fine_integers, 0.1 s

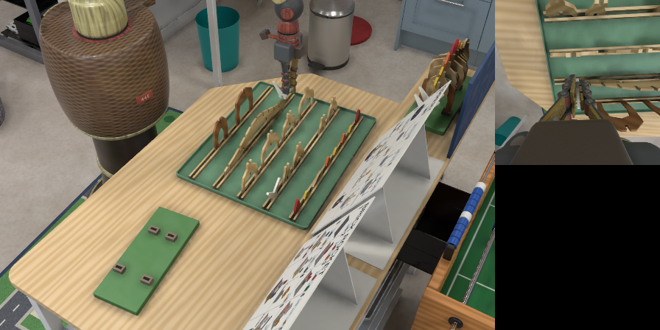R 506 331 92, 1 0 -100, 28 -96 1, 5. Base. Camera 1472 -710 1171, -53 47 -71, 69 72 -3
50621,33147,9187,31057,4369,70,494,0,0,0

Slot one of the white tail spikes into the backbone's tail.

50630,33244,8648,31042,4382,83,0,1,20,1
